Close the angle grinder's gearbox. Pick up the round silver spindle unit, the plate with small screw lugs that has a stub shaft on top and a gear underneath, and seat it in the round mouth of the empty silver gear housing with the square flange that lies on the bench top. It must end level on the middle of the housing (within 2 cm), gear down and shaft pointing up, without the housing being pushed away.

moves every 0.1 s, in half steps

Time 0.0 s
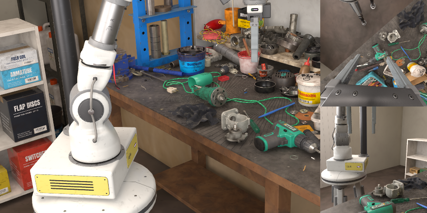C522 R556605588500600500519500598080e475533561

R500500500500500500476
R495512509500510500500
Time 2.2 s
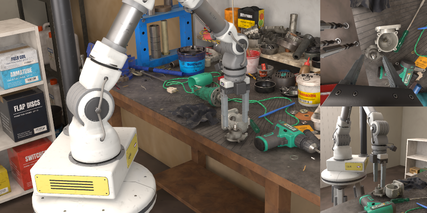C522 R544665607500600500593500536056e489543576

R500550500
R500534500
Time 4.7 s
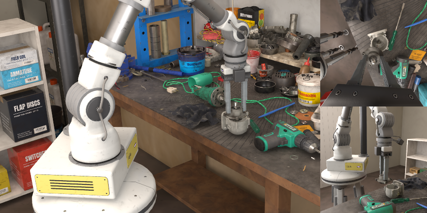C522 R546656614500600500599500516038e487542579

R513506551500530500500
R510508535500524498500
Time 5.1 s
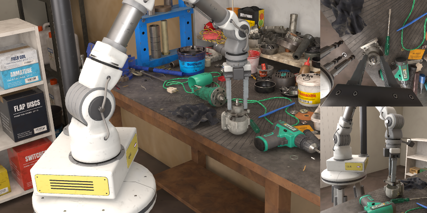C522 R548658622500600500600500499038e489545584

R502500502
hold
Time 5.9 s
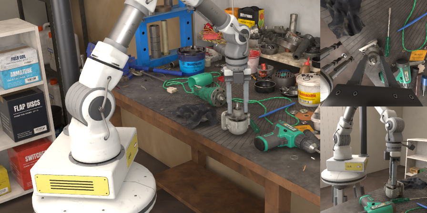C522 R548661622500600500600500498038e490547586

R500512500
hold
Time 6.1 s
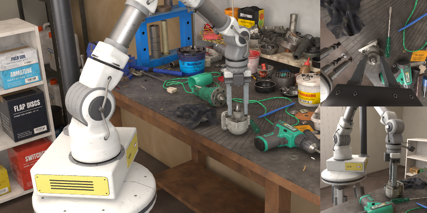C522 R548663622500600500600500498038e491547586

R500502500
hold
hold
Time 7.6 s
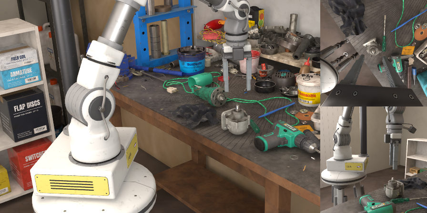C522 R549641622501600500600499498056e483541581

R500456500
R500480500
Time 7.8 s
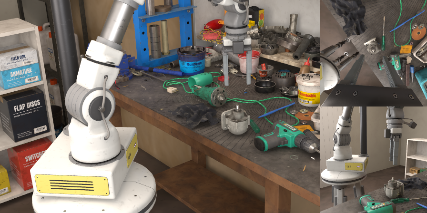C522 R549637622500600500600500498056e482540580

R500494500
hold
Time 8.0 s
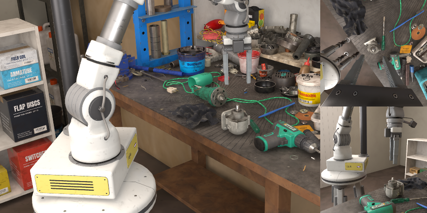C522 R549636622500600500600500498056e482540580

hold
hold
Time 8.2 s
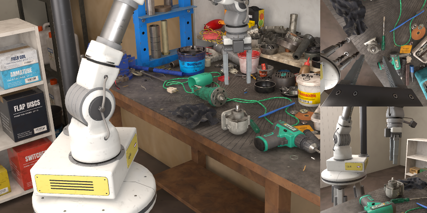C522 R549636622500600500600500498056e482540580

hold
hold
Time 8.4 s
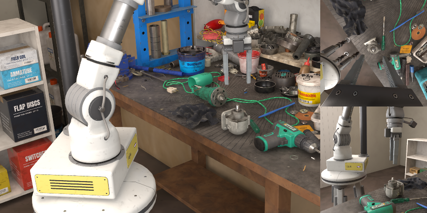C522 R549636622500600500600500498056e482540580

hold
hold
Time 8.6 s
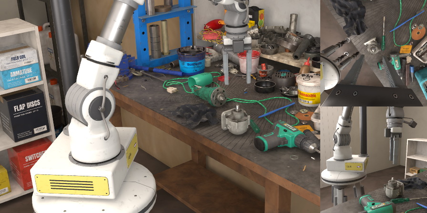C522 R549637622500600500600500498056e482540580

done
